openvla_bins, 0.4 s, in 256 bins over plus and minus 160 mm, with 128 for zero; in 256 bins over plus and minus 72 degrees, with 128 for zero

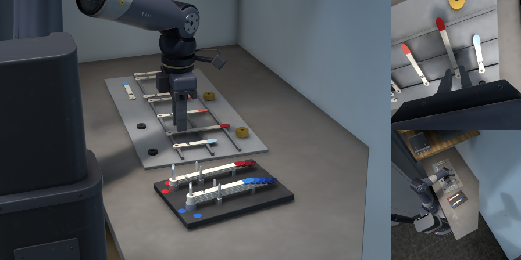R -33 -16 1377, 1 90 43, 28 41 -87, 21. Base. Camera 1402, -1 -90 -43

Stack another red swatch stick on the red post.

128 135 132 128 128 128 48 128 128 128
